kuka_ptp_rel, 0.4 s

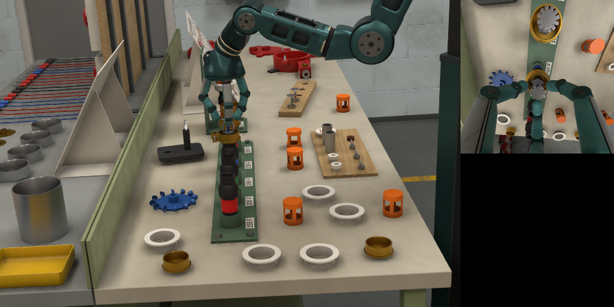R joints 48 18 92 -7 -70 -169, 379 -357 175, 0 0 -100, -51 86 -1, 36, tips 0 -27 152, 23 13 153, -23 13 152. Torso joints 811. Base. Camera 1244 934 668, -52 -78 -35, -81 58 -7

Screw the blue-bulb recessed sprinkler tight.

PTP_REL {A1 -0.24, A2 0.12, A3 -0.06, A4 -1.04, A5 -0.64, A6 1.90}
GRIP(10.5)
SET_thumb({thumb_x 0.0, thumb_y 9.9, thumb_z 0.0})
SET_index({index_x -6.1, index_y -3.6, index_z 0.1})
SET_middle({middle_x 8.2, middle_y -4.9, middle_z 0.0})
